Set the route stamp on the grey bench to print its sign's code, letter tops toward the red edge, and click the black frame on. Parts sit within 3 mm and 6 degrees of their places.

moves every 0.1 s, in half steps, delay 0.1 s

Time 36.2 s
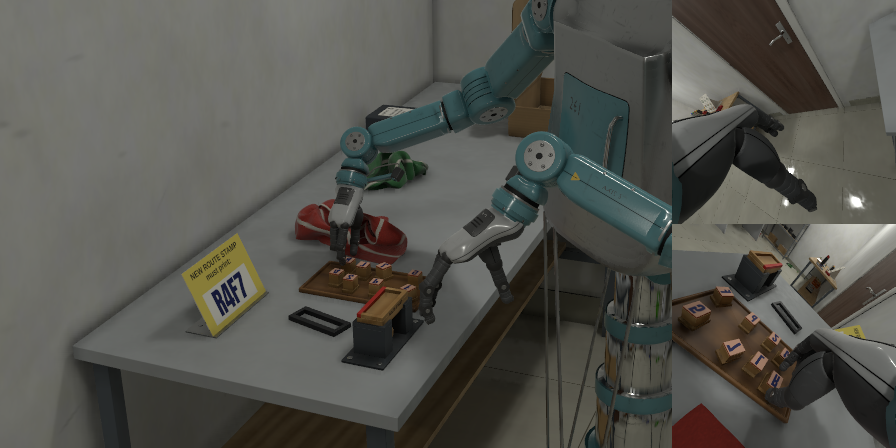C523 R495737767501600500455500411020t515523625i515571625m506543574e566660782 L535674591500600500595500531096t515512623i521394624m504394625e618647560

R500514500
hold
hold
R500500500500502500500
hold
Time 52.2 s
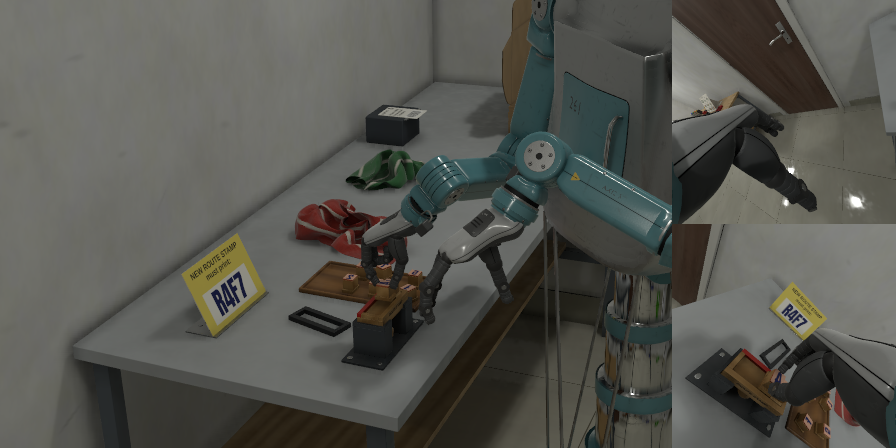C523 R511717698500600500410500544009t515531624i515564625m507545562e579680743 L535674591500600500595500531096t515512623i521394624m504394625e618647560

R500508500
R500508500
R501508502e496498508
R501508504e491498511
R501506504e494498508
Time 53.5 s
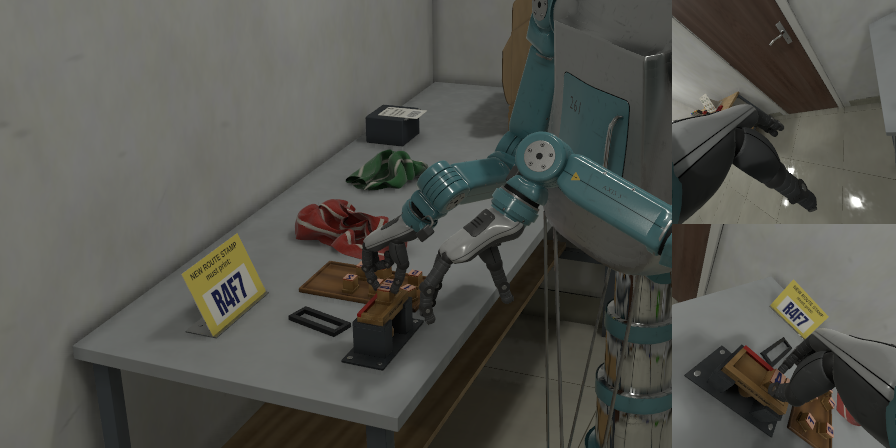C523 R511719698500600500410500544011t515529624i515565625m507545562e579679745 L535674591500600500595500531096t515512623i521394624m504394625e618647560

Rt500498500i500502500
Rt500498500i500502500
Rt500493500i500505500m500499503
Rt500494500m500499506
Ri500503500
Rm500500506
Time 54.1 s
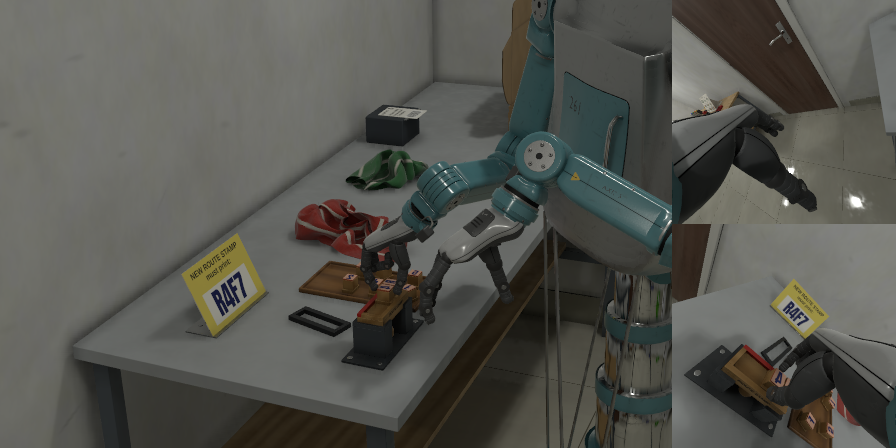C523 R511720698500600500410500544019t515523624i515571625m507544566e579680745 L535674591500600500595500531096t515512623i521394624m504394625e618647560

R500492500m500500506
R501470502m500500505
R503458509500492500500m500499503
R508472529500470500500m500500502
R513494551500452500500
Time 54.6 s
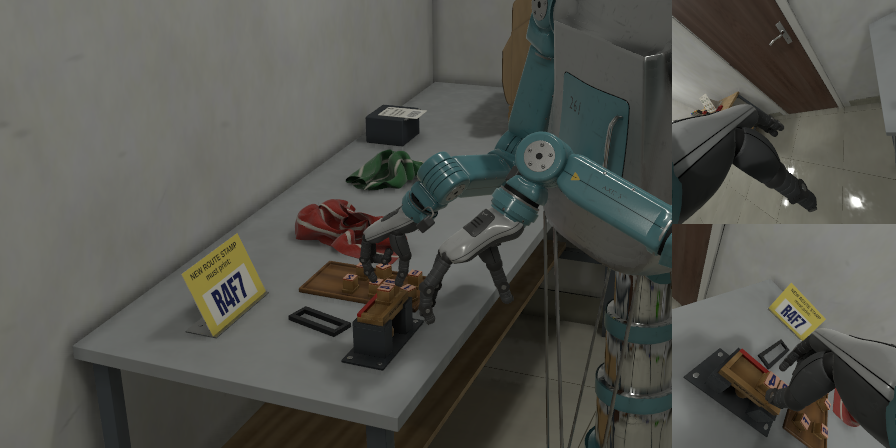C523 R512714700500600500408500540020t515522624i515571625m507543573e579679750 L535675591500600500595500531096t515512623i521394624m504394625e618647560

R516504560500444500500
R518508559500440500500e508450628
R517506557500440500500
R517502557500442500500
R518500559499442498500
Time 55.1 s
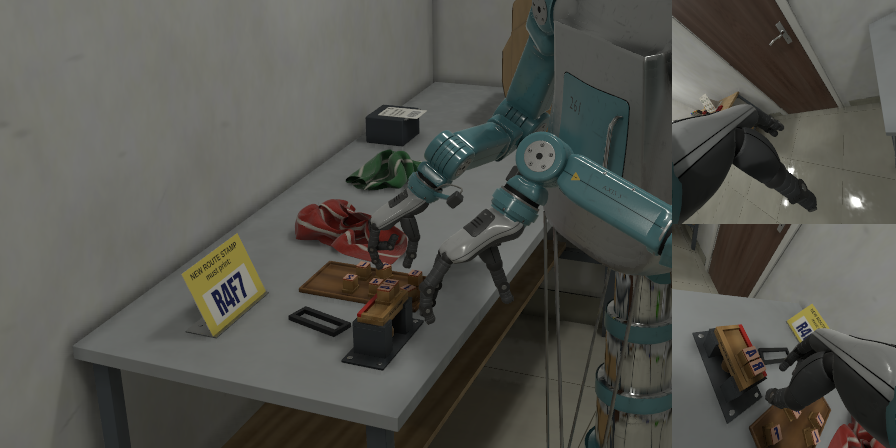C523 R516715715500600500401500488020t515522624i515571625m507544574e581665783 L535675591500600500595500531096t515512623i521394624m504394625e618647560

R518502559499440498500
R516508558500442500500
R514516554500446500500
R514526546499452498500
R510534537497464499500
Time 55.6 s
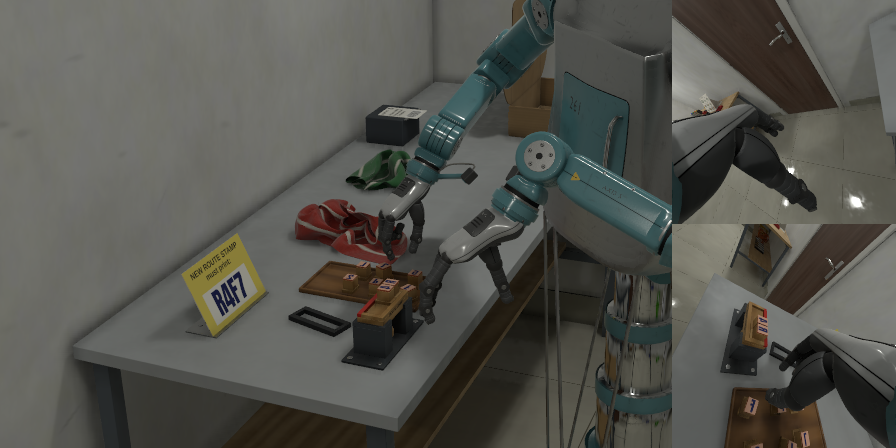C523 R521717730500600501420501440020t515522624i515571625m507544574e575639802 L535674591500600500595500531096t515512623i521394624m504394625e618647560

R505536521498480501500
R501534508
R500526500
R499518498
R500510500
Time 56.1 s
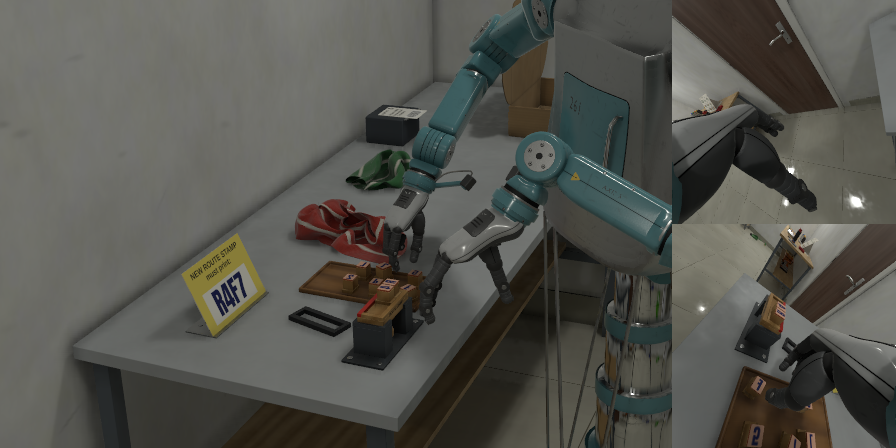C523 R522725734500600500429500430020t515522624i515571625m507544574e574640802 L535674591500600500595500531096t515512623i521394624m504394625e618647560

R500506500
hold
R500502500
hold
hold
R503520497500498500500
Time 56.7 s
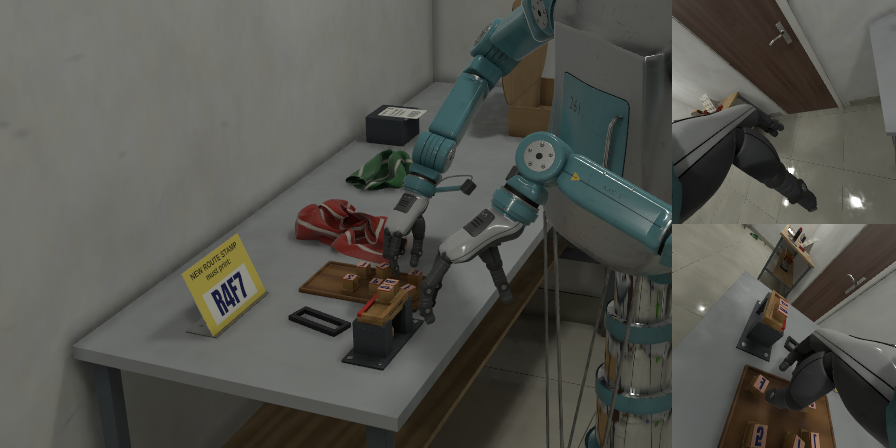C523 R522727734500600500429500430020t515522624i515571625m507544574e575640801 L535674591500600500595500531096t515512623i521394624m504394625e618647560

R506538494
R506546494500498500500
R503546497
R502538499
R500526500
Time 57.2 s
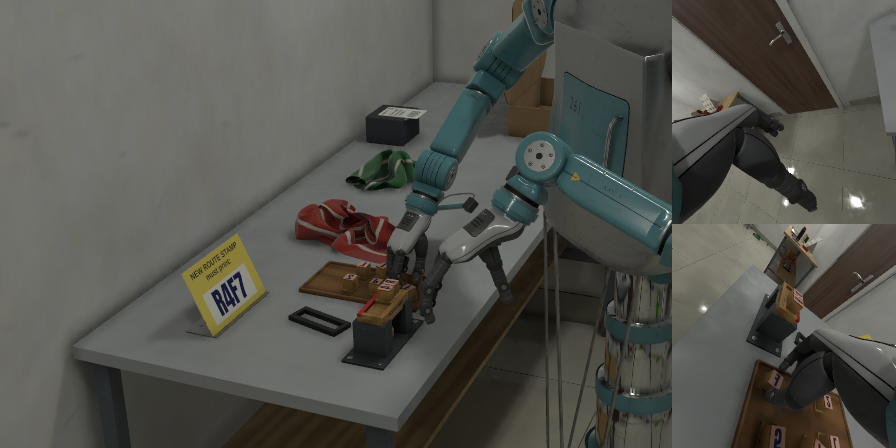C523 R523737733500600500430500429020t515522624i515571625m507544574e576648797 L535674591500600500595500531096t515512623i521394624m504394625e618647560

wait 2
R500500500
hold
Rt500503500i500497500
Rt500505500i500495500
Rt500505500
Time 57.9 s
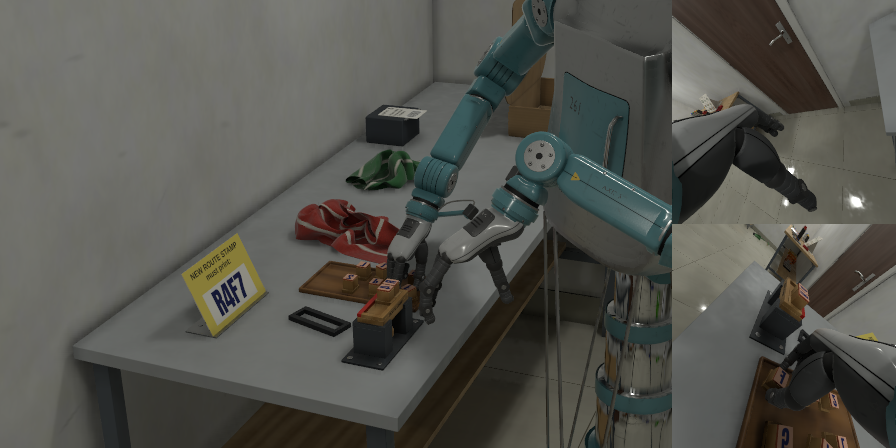C523 R523739733500600500430500429019t515523624i515570625m507544574e576649797 L535674591500600500595500531096t515512623i521394624m504394625e618647560

Rt500505500i500495500
Rt500504500i500495500
Rt500504500i500495500
Rt500502499i500498499
Rt501507498i501493498m500500498
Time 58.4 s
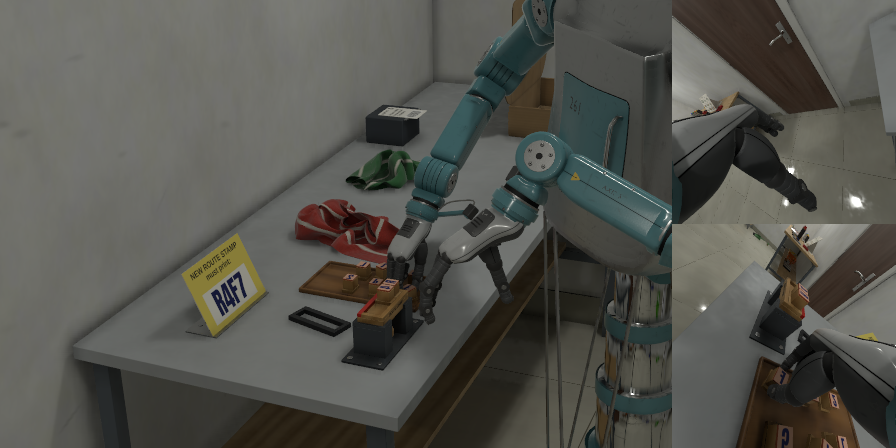C523 R523739733500600500430500429011t515528625i515565626m507544574e576649797 L535674591500600500595500531096t515512623i521394624m504394625e618647560

Rt501511496i502489496m500500497
Rt501513496i502488496
Ri502487496m500500497
Rm500500497
Rm500500497
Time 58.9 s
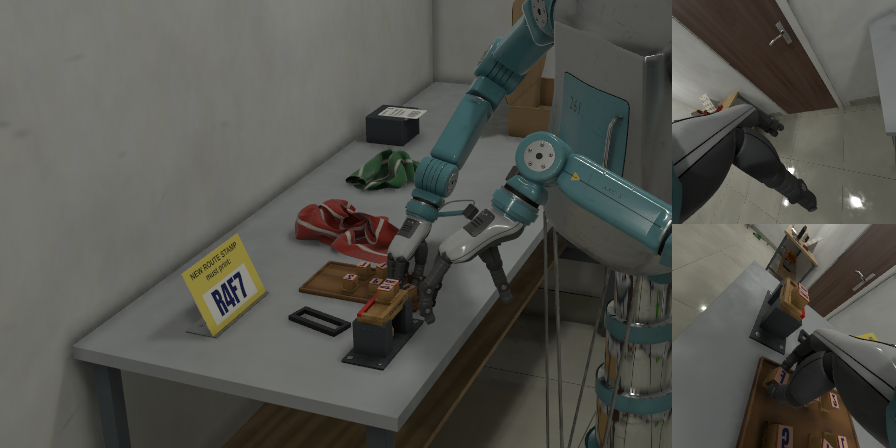C523 R523739733500600500430500429009t515530624i516563625m507544570e576649797 L535674591500600500595500531096t515512623i521394624m504394625e618647560

Rm500500497
hold
R500496500m500500497
R500476500
R499450498m500500497
R497426491500508500500
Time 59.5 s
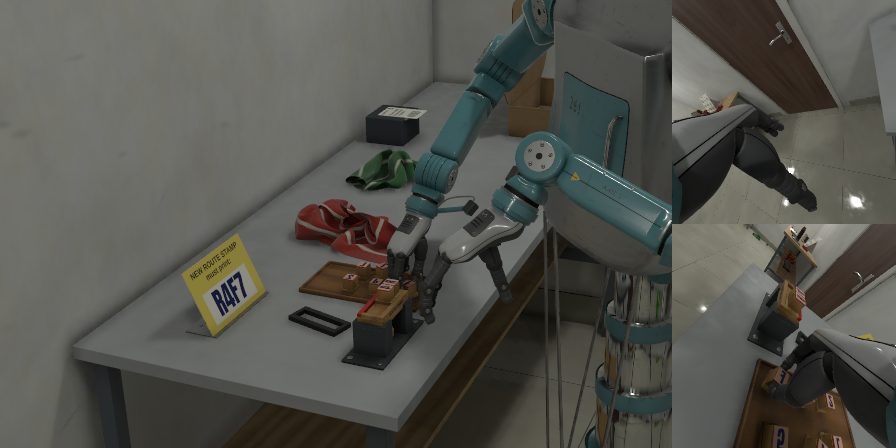C523 R523734733500600500430500429009t515530624i516563625m507544565e576646799 L535674591500600500595500531096t515512623i521394624m504394625e618647560

R492410477500518500500
R487406462499532498500m500501498
R481414451500542500500e506534481
R478442442500550500500
R476470436500556500500
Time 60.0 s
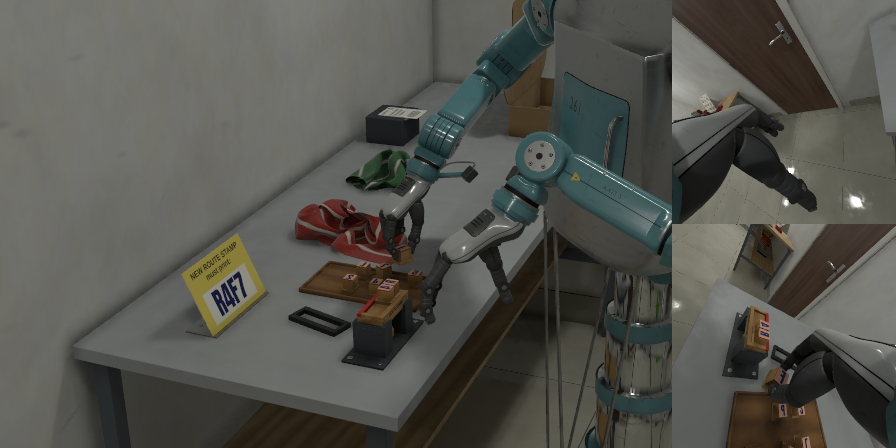C523 R519712723500600500411500454010t515530624i516563625m507545563e578651796 L536675591500600500595500531096t515512623i521394624m504394625e618647560

R475490432500560500500
R475498432502560499500
R475500432502558499500
R475500432502558499500
R477498432501558502500
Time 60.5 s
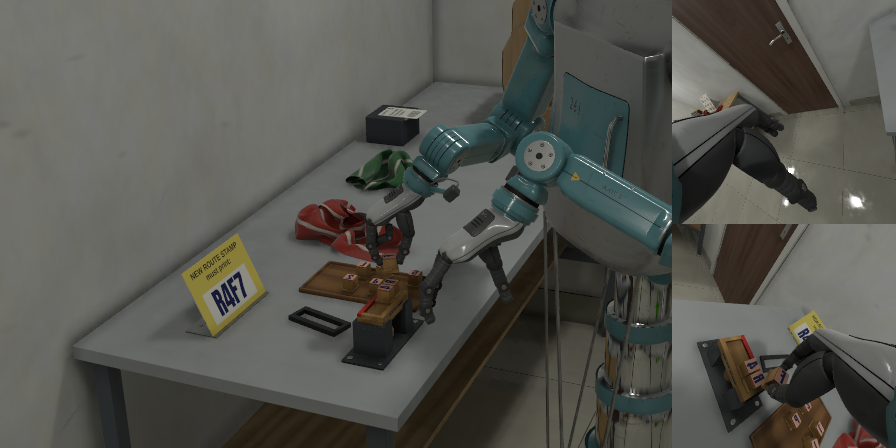C523 R512711705501600500400501507010t515530624i516563625m507545562e577675763 L535674591500600500595500531096t515512623i521394624m504394625e618647560

R477494434501556502500
R481500443500546500500
R485508456500536500500e482502424
R492522477500520500500
R497532492
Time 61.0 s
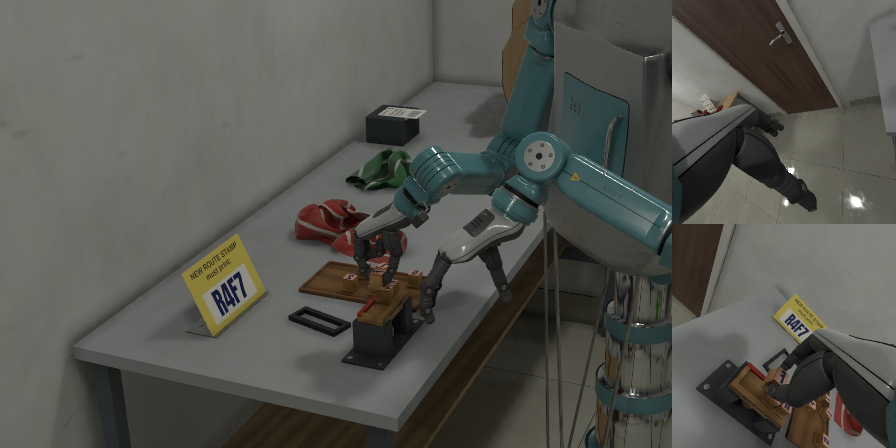C523 R508712692501600500410501543010t515530624i516563625m507545562e573679739 L535674591500600500595500531096t515512623i521394624m504394625e618647560

R501530502
R501520502
R500510500
R500506500
R500504500
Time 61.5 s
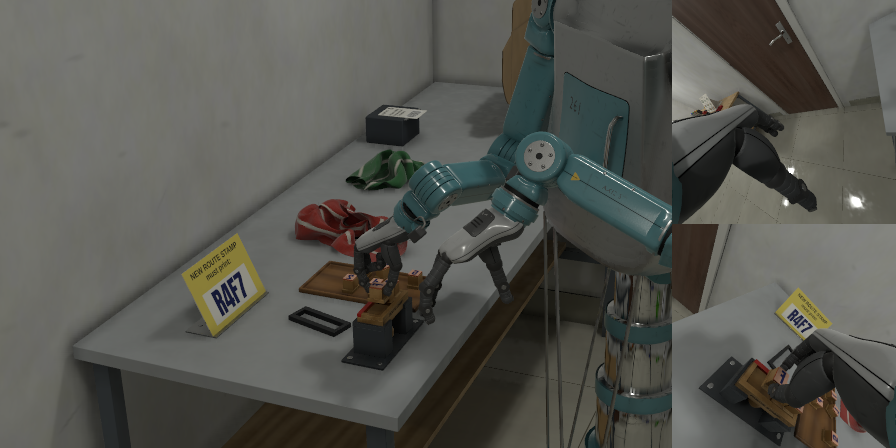C523 R508717692501600500410501543010t515530624i516563625m507545562e574679739 L535674591500600500595500531096t515512623i521394624m504394625e618647560

hold
hold
hold
R503504501
R504508505
R504508505500502500500
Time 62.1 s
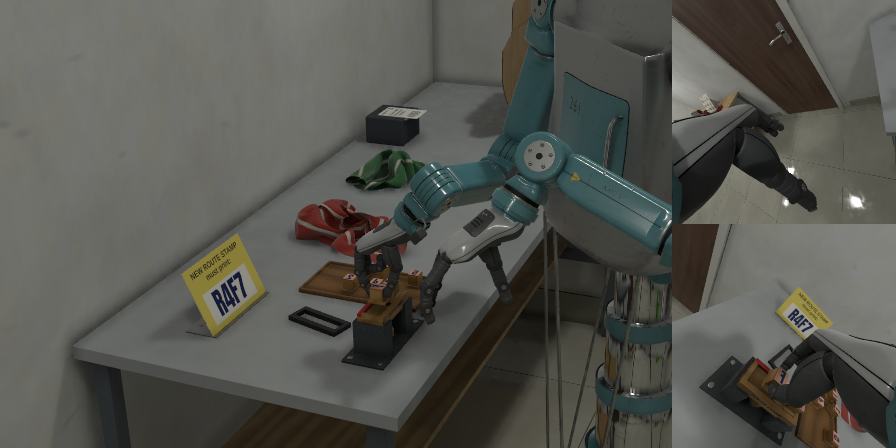C523 R508718692500600499410501543010t515530624i516563625m507545562e575679740 L535674591500600500595500531096t515512623i521394624m504394625e618647560

R503508503
R503508501
R500508500
R500508500
R501506502
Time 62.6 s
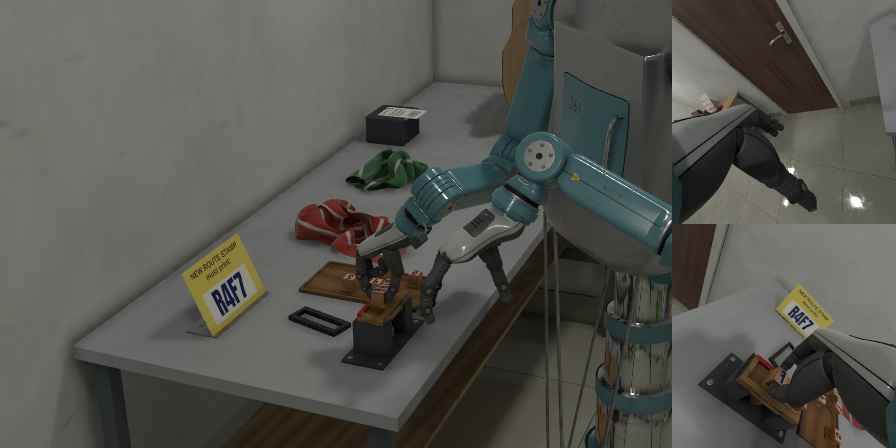C523 R508720693500600500410501544010t515530624i516563625m507545562e576679740 L535674591500600500595500531096t515512623i521394624m504394625e618647560

R501506502
R501506502
R501506502
hold
hold
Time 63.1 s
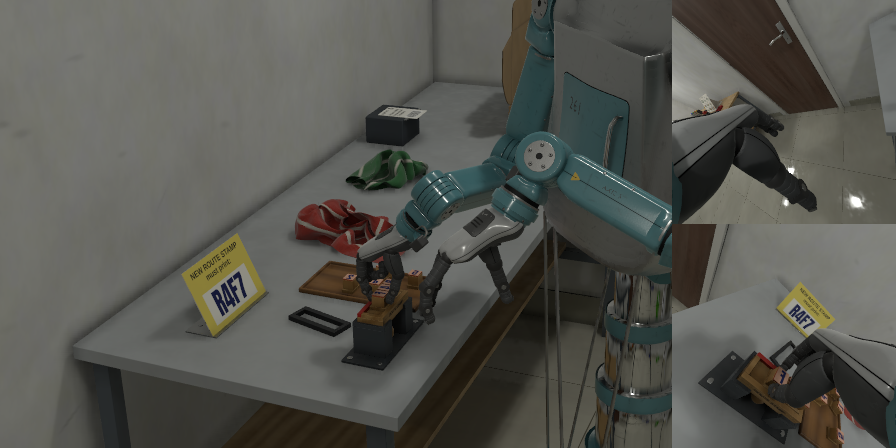C523 R509722693500600499410501544010t515530624i516563625m507545562e576679740 L535674591500600500595500531096t515512623i521394624m504394625e618647560

Rt501510498i501490498
Rt500504499i500496499
Rt500499500i500501500
R500502500t500499500
Rt500498500i500502500
Rt500498500i500502500
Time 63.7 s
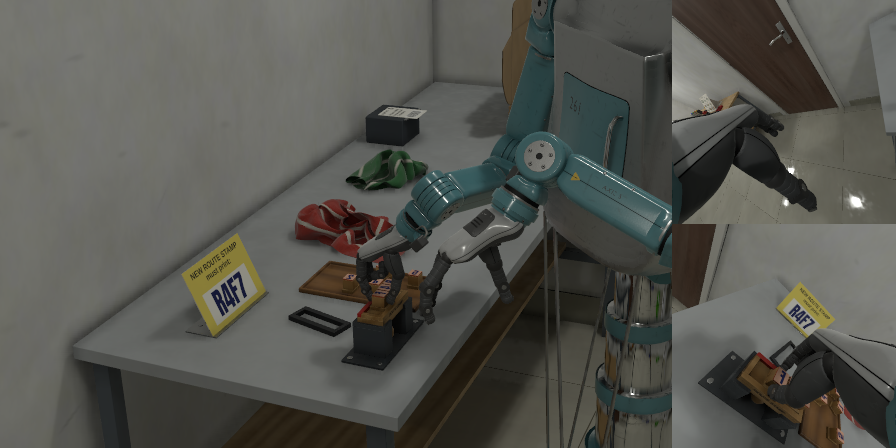C523 R509722693500600500410501544012t515528624i515565625m507545562e576679740 L535674591500600500595500531096t515512623i521394624m504394625e618647560

Rt500496500i500504500
Rm500500501
Rt500497500i500504500m500499505
Rm500498507
R500496500m499499508
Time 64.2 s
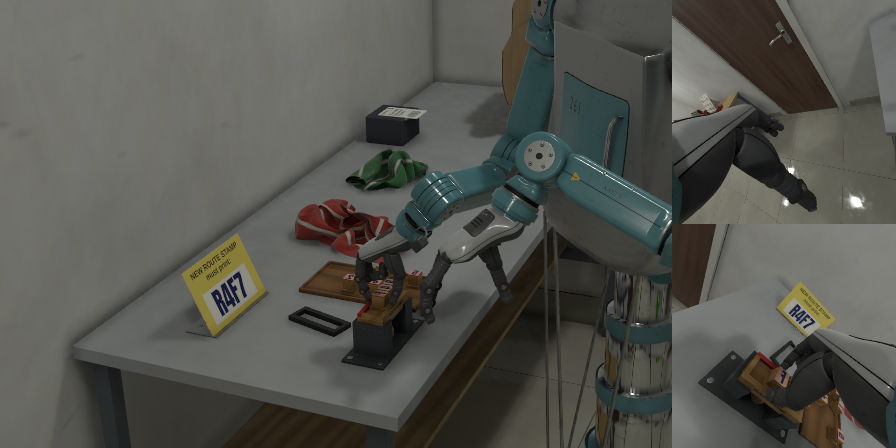C523 R509722693500600499410501544019t515524624i515570625m507544567e576679740 L535674591500600500595500531096t515512623i521394624m504394625e618647560

R501476502500498500500t500499500m499500506
R499456511500494500500m500500505
R501462546500478500500m500500502
R503482583502460499500m500500502e508482618
R504496606502450499500e514464652
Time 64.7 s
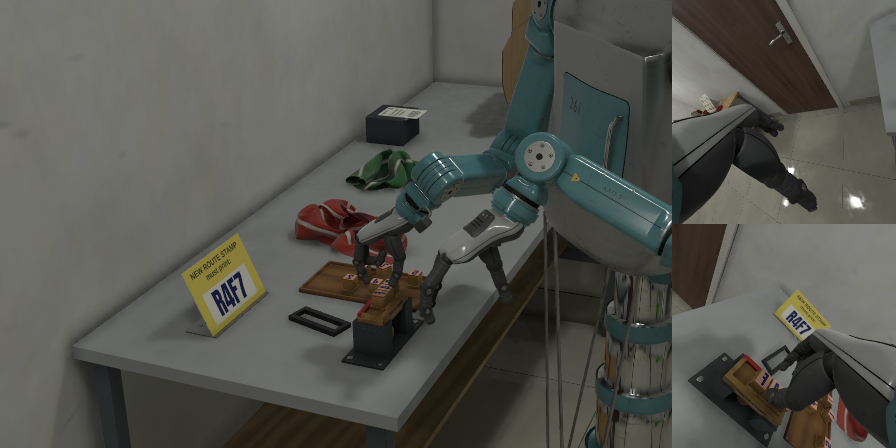C523 R509715702501600500404500529019t515523624i515571625m506543573e577678753 L535675591500600500595500531096t515512623i521394624m504394625e618647560

R505500613500446500500e518444659
R505500613500446500500e518422659
R504498611500446500500e511398650
R505500613500446500500e504374636
R505502613499446498500
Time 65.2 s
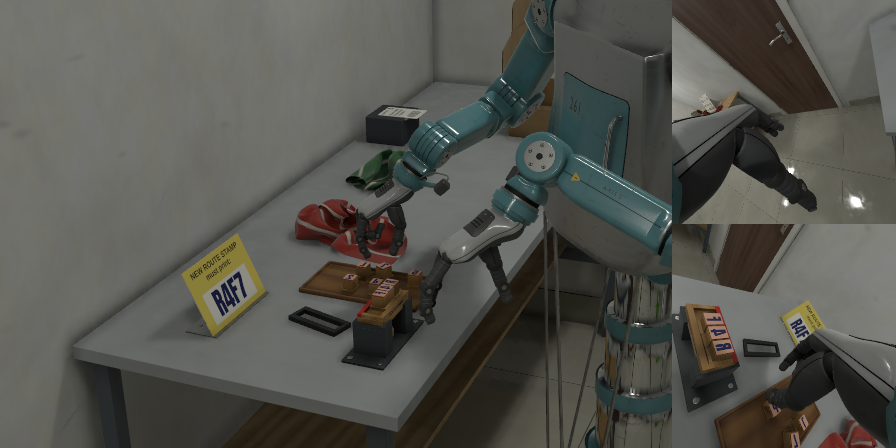C523 R510715732500600501402500480019t515523624i516571625m506543574e580655793 L535674591500600500595500531096t515512623i521394624m504394625e618647560

R503506609499446498500
R503510602498448501500
R503520590498456501500
R502530573499464498500
R497534547500478500500
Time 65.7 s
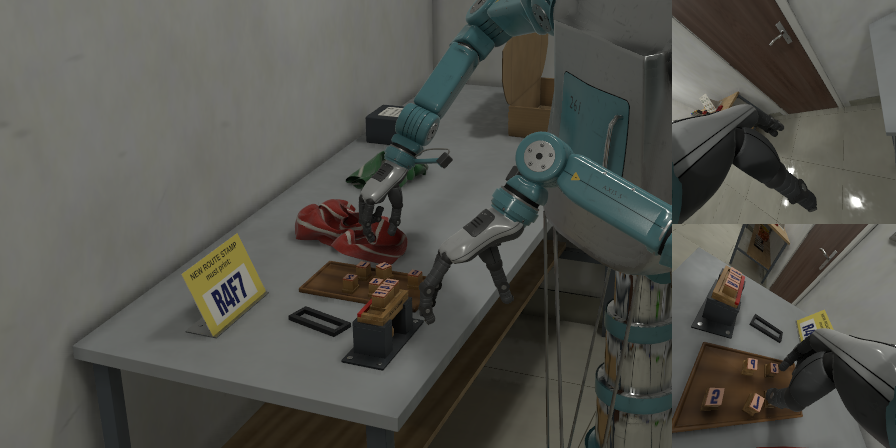C523 R512720757501600500420501440019t515523624i516571625m506543574e571623807 L536674591500600500595500531096t515512623i521394624m504394625e618647560

R497534522
R503530503
R501520497
R499512498
R499508498
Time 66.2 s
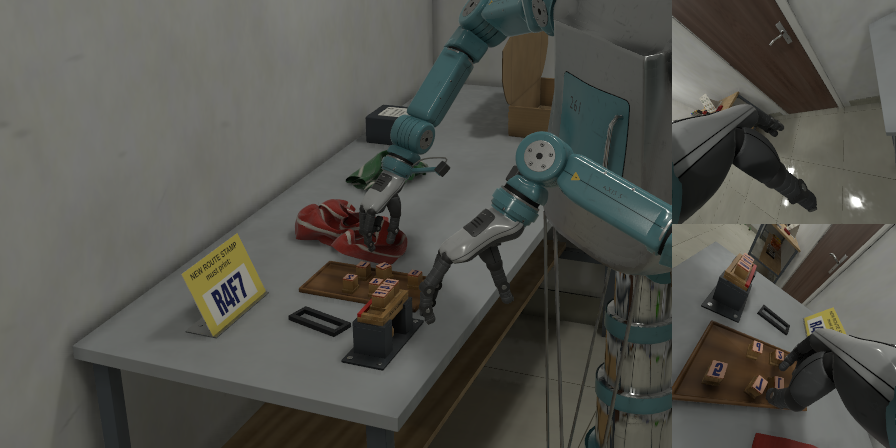C523 R511726760500600500422500438019t515523624i515571625m506543574e570626805 L535674591500600500595500531096t515512623i521394624m504394625e618647560

R500504500
hold
hold
R503520497
R504540494
R504548492
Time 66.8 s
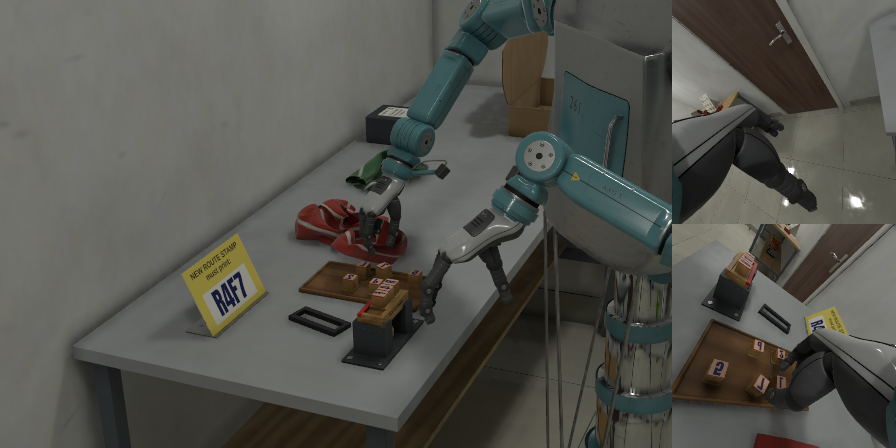C523 R512729760500600500422501438019t515523624i515571625m506543574e570631804 L535674591500600500595500531096t515512623i521394624m504394625e618647560

R501544496
R502536499
R500526500e501522491
hold
R500504500
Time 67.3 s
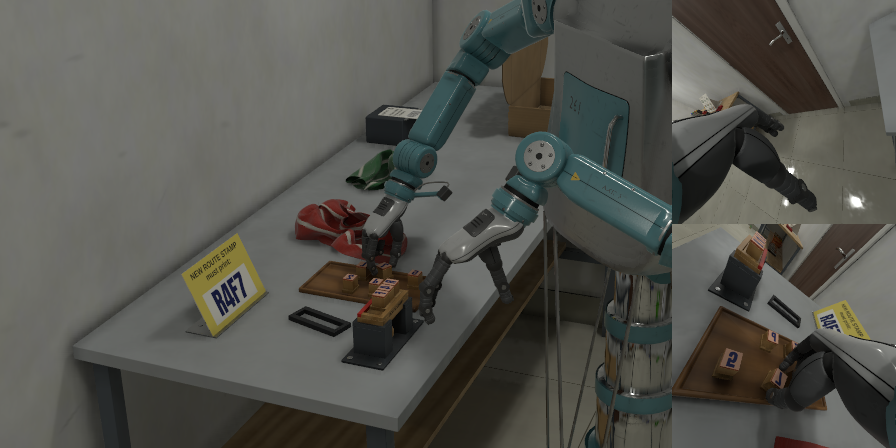C523 R512739759500600500422500438019t515523624i515571625m506543574e570637801 L535675591500600500595500531096t515512623i521394624m504394625e618647560

hold
hold
Rt500504500i499496500
hold
Ri500496500
Rt500503500i500495500
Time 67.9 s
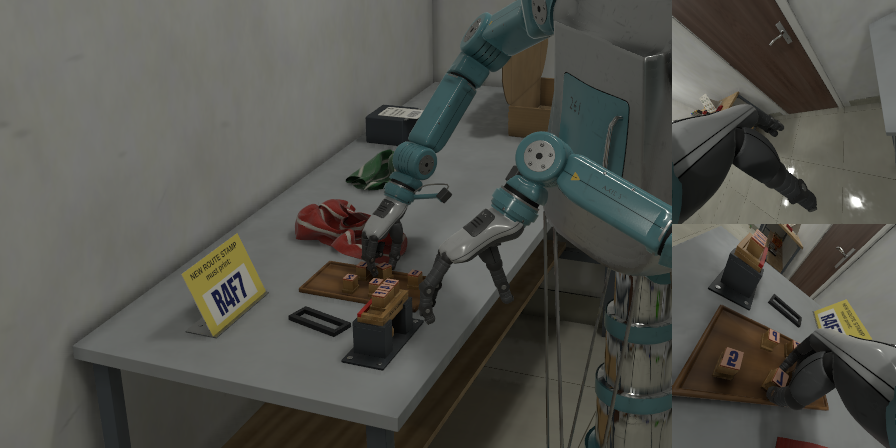C523 R512739759500600500422501438014t515526624i515568625m506543574e570637801 L535674591500600500595500531096t515512623i521394624m504394625e618647560

Rt500503500i500495500
Ri500495500
Rt500500501
Rt501503499i501495498
Rt501509498i502491497m500500497
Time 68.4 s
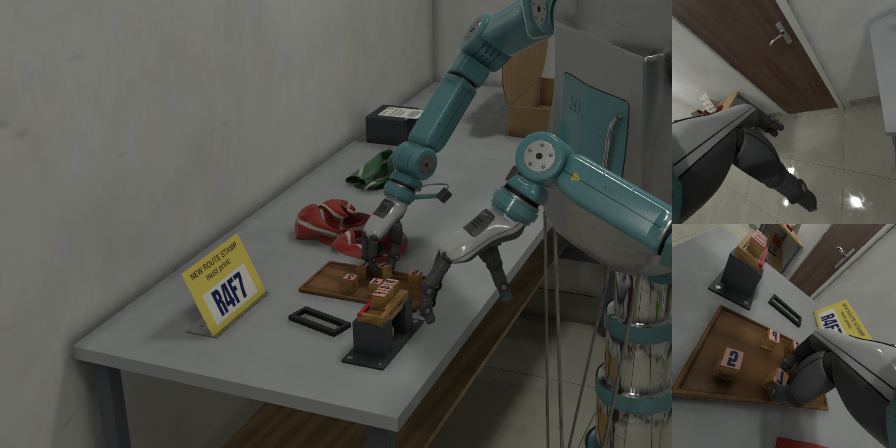C523 R512739759500600500422500438011t515527625i515563625m506543574e570637801 L535674591500600500595500531096t515512623i521394624m504394625e618647560

Rt501514496i502488496
Rm500500497
Rm500500497
Rm500500497
Rm500500497
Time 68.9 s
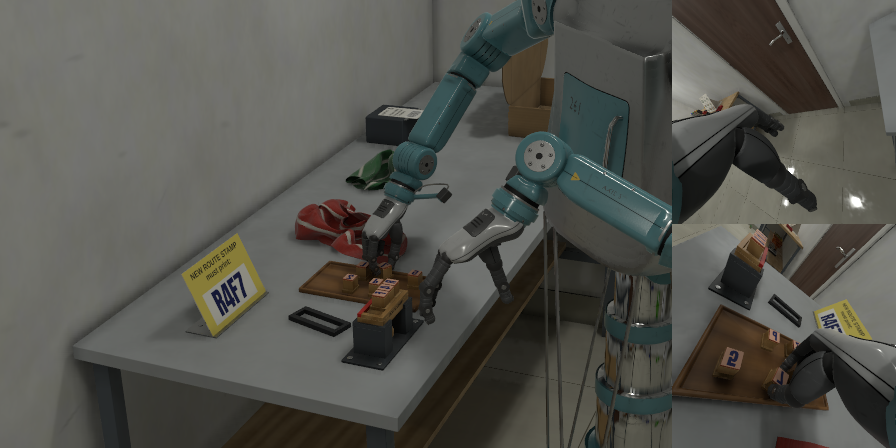C523 R512739759500600500422501438009t515529624i516563625m506544570e570637801 L535674591500600500595500531096t515512623i521394624m504394625e618647560

Rm500500497
R500488500
R500462500m500500497
R499436490500492500500
R499418473500478500500m500500497
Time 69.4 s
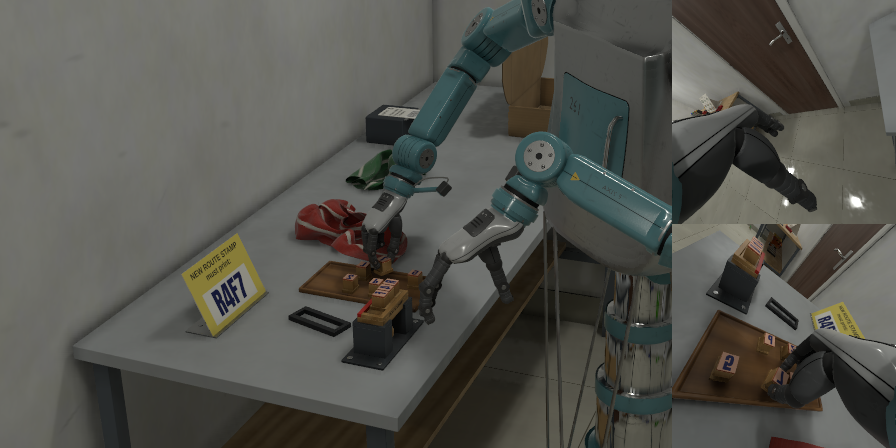C523 R512731758500600501423500436009t515529624i516563625m506544565e570632804 L535674591500600500595500531096t515512623i521394624m504394625e618647560

R495410455500464500500
R495412442499454498500
R496430432499446498500t502512497m500501499
R498454425499440498500
R494476422498440501500
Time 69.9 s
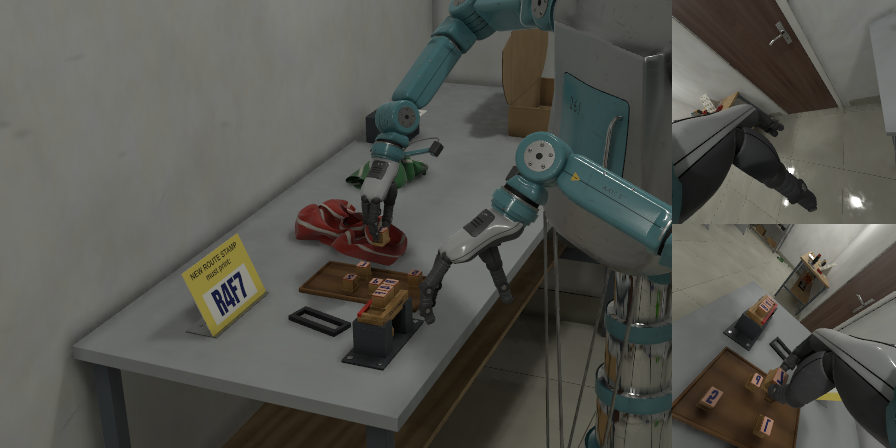C523 R511712743500600501457501410010t515529624i516563625m506544563e563624804 L536674591500600500595500531096t515512623i521394624m504394625e618647560

R493490422498440501500
R493498424500440500500
R492500427500438500500
R492502427500440500500
R493500424500440500500
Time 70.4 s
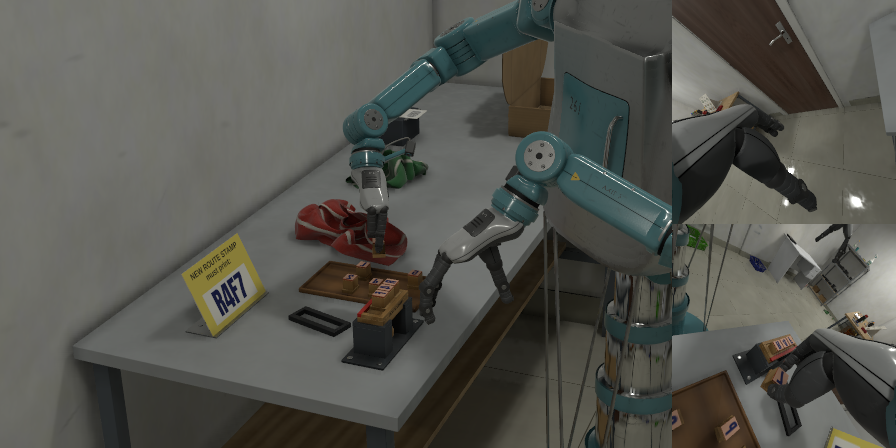C523 R509711723500600500511500401010t516529624i516563625m506545563e553640791 L535674591500600500595500531096t515512623i521394624m504394625e618647560

R493500424502440499500
R493500424502440499500
R494500426500440500500
R494498426500440500500
R494496426500440500500
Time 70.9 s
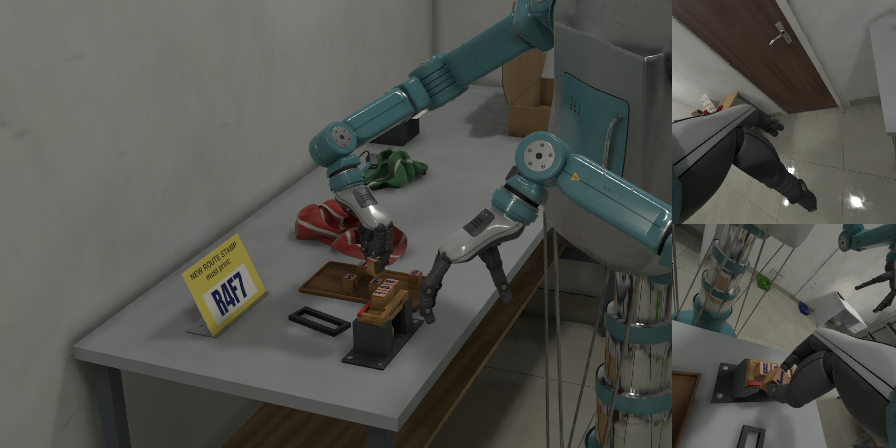C523 R507711702500600500562500422010t516529624i516563625m506545563e539648767 L535674591500600500595500531096t515512623i521394624m504394625e618647560

R494492426500442500500
R494494432500448500500
R494504445501456502500
R496518463501470502500
R499530484500486500500
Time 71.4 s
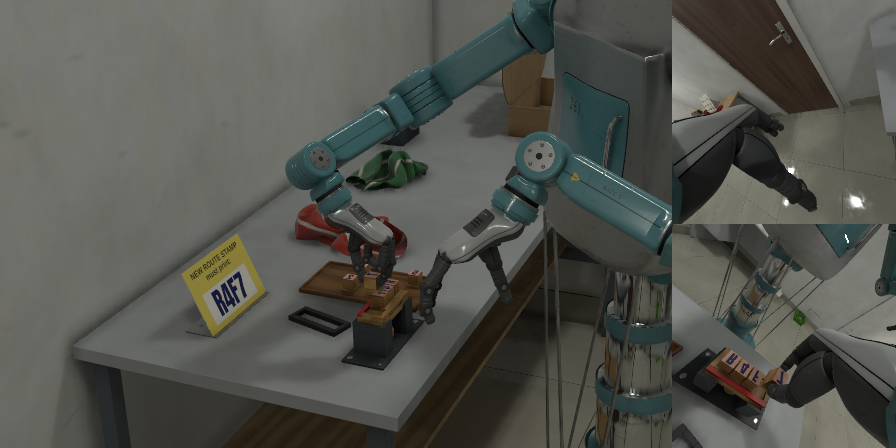C523 R505711687500600500590500455010t516529624i516563625m506545563e531647741 L535674591500600500595500531096t515512623i521394624m504394625e618647560

R501532496
R500524500
R500514500
R501510502
R500506500501500502500
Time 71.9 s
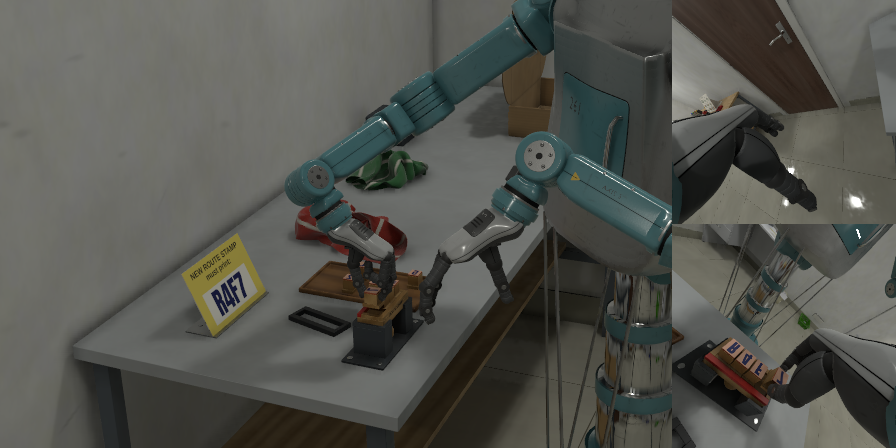C523 R506717686500600500590500457010t516529624i516563625m506545563e531649738 L535674591500600500595500531096t515512623i521394624m504394625e618647560

hold
hold
hold
R501502502
R502506506
R503508508500498500500
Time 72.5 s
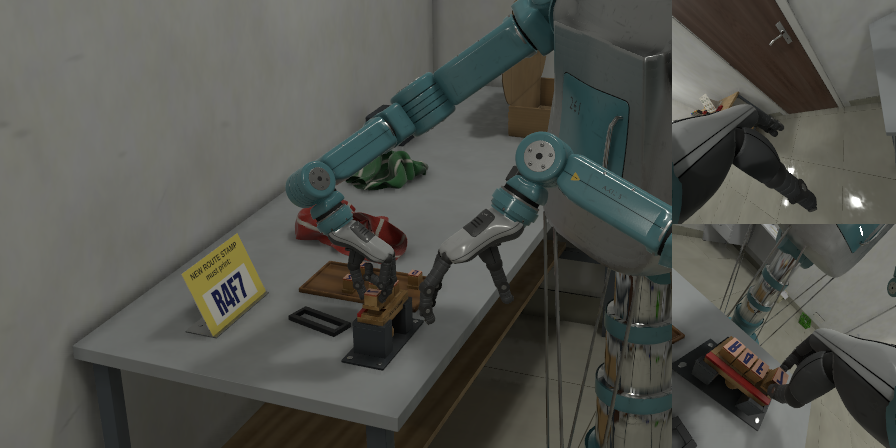C523 R506718687499600500590500457010t516529624i516563625m506545563e532649738 L535674591500600500595500531096t515512623i521394624m504394625e618647560

R502508506
R501508502
R500508500
R500508500
R500508500
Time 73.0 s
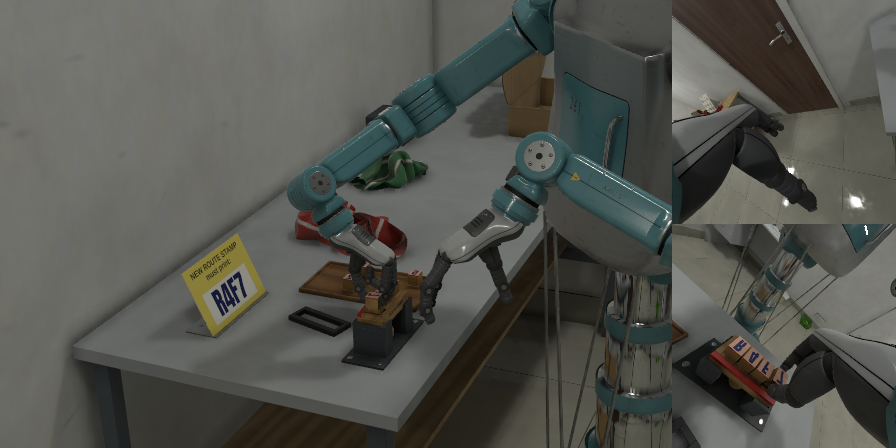C523 R506720687499600500591500458010t516529624i516563625m506545563e532650738 L535674591500600500595500531096t515512623i521394624m504394625e618647560

R500506500
R500506500
R500506500
R500504500t500513496
R500502500
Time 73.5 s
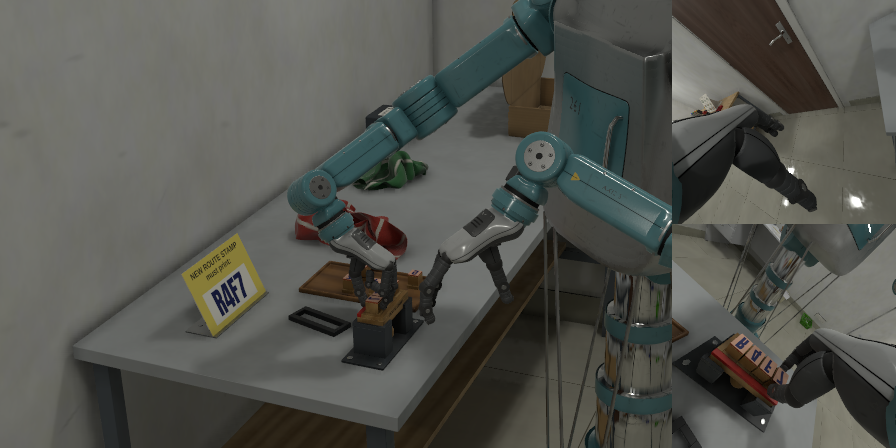C523 R506721687499600500591500458010t516529624i516563625m506545563e532650737 L535674591500600500595500531096t515512623i521394624m504394625e618647560

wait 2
Rt500507498i501494498
Rt500501500i500499500
Rt500499500i500501500
Rt500498500i500501500
Rt500498500i500502500
Rt500498500i500503500
Rt500493500i500509500m500499504
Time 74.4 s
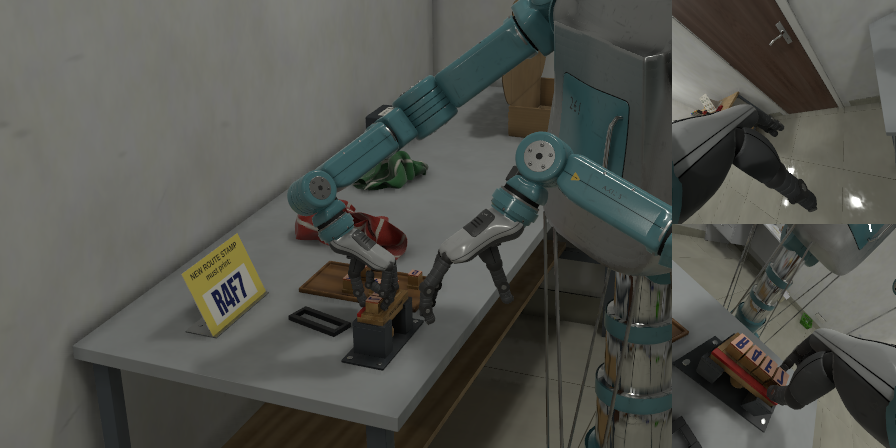C523 R506722687499600500591501458014t515526624i515566625m506545563e532650737 L535674591500600500595500531096t515512623i521394624m504394625e618647560

Rt500487500i500514500m500500506
Rt500483500i500517500m500500507
Rm500500506
Rm500499505
Rm500499504
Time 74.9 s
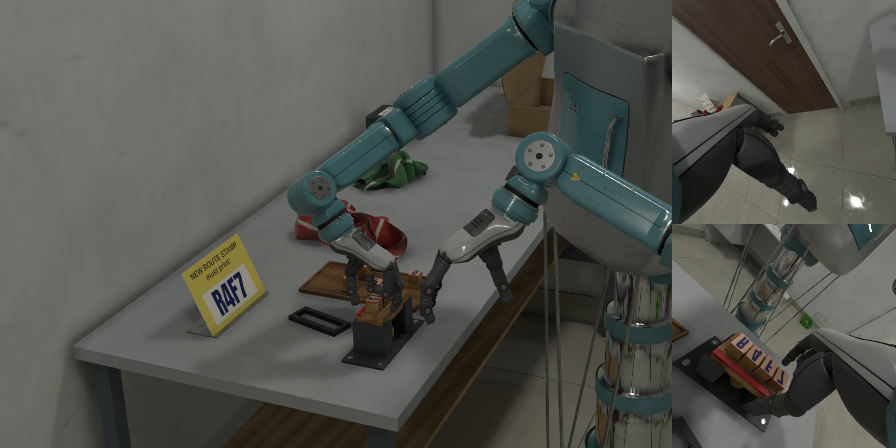C523 R506722687499600500591500458040t515509624i515584625m506544572e532650737 L535674591500600500595500531096t515512623i521394624m504394625e618647560

hold
hold
R498490501
R498466501500502500500
R494458506500512500500
R485470518500532500500
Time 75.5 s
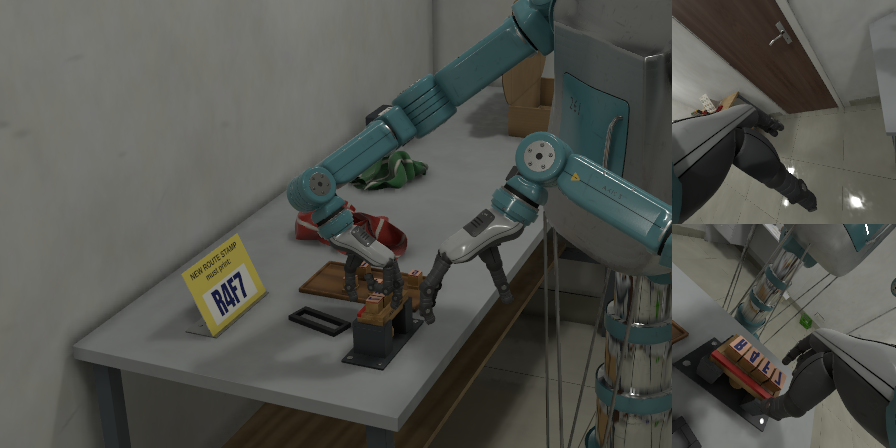C523 R506717687499600500590501456041t515508624i515585625m506543574e532649741 L535674591500600500595500531096t515512623i521394624m504394625e618647560

R477488527499550498500e507498557
R472496531499556498500
R472500531500558500500
R472502531500558500500
R472502531500558500500
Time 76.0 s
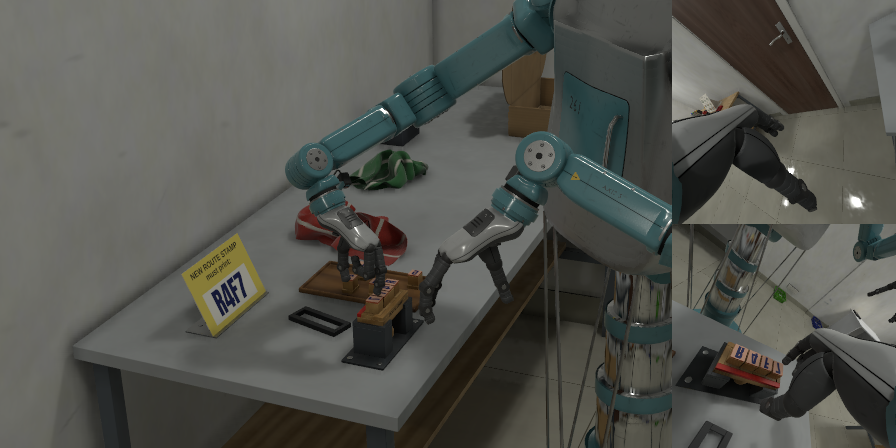C523 R499714695500600501561500421041t515508624i515585625m506543574e535649755 L535674591500600500595500531096t515512623i521394624m504394625e618647560

R472500531500558500500
R472500531498558501500
R472500531498558501500
R472500531500558500500
R472500531500558500500e519492544
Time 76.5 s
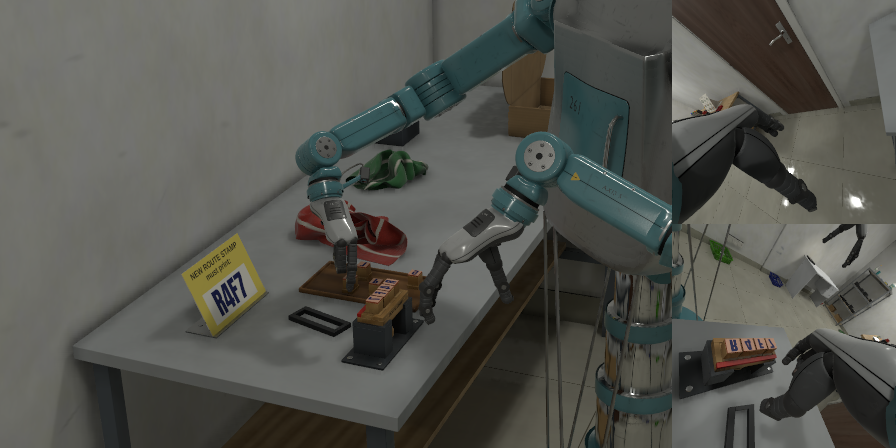C523 R492714703500600500511500401041t515508624i515585625m506543574e541650768 L535674591500600500595500531096t515512623i521394624m504394625e618647560

R472502531501558502500
R472506531501558502500
R474512530500556500500
R474526530498556501500
R476536527498552501500
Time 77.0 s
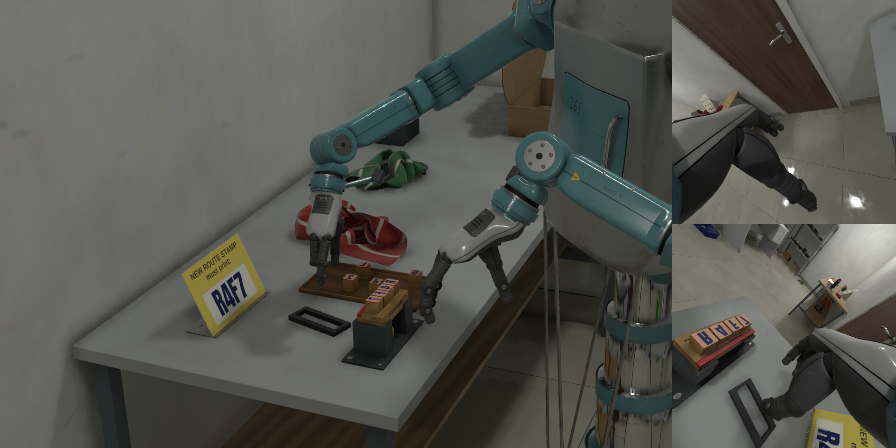C523 R484716711500600501460501409041t515508624i515585625m506543574e546650776 L536674591500600500595500531096t515512623i521394624m504394625e618647560

R479544524500544500500
R485546518500532500500
R492542507500518500500
R499534503
R500524500
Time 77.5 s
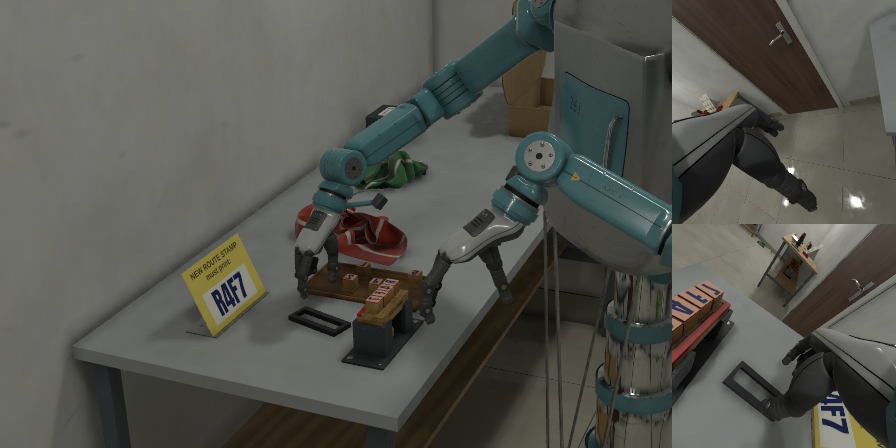C523 R480727715500600500434500425041t515508624i515585625m506543574e549654774 L535674591500600500595500531096t515512623i521394624m504394625e618647560

R500516500
R500510500
hold
hold
R500502500
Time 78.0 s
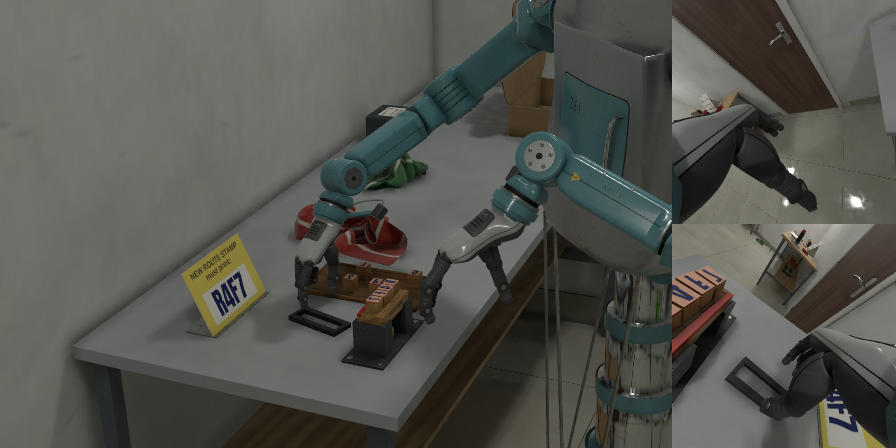C523 R480731715500600500434500425041t515508624i515585625m506543574e549655773 L535674591500600500595500531096t515512623i521394624m504394625e618647560

hold
hold
hold
hold
R500518500
R499538498
